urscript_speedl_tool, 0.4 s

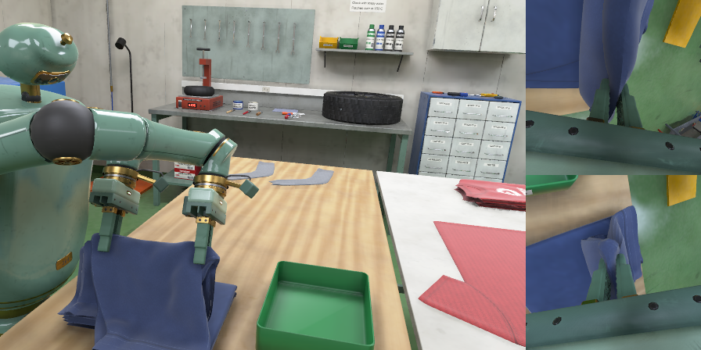R -95 363 681, -5 84 -54, -18 -53 -83, 9. L -281 365 716, -4 85 -53, -17 -53 -83, 11. Base. Camera 525, 1 28 96, 100 -5 0

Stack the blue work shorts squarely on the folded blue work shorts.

speedl(in_tool([-0.001, -0.093, 0.015, -0.05, -0.01, 0.00]), a=5) # right
rq_move(243) # right
speedl(in_tool([-0.001, -0.093, 0.016, -0.05, 0.00, 0.00]), a=5) # left
rq_move(241) # left
set_base([0.000, 0.000, 0.000])
